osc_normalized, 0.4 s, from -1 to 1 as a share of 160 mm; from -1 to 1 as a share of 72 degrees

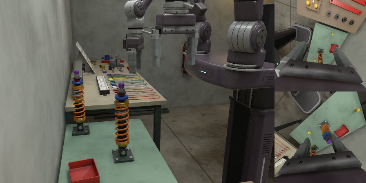R 412 1 1087, -1 -1 -100, 45 89 -1, 70. L 374 329 1165, 0 0 -100, 99 11 0, 94. Base. Camera 616 970 1274, -21 -94 -28, -98 21 0

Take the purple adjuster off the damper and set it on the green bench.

[0.214, -0.006, -0.065, 0.000, -0.001, -0.195, -0.49, -0.001, -0.002, 0.002, -0.001, 0.003, -0.572, -1.00, 0.000, 0.000, 0.000]
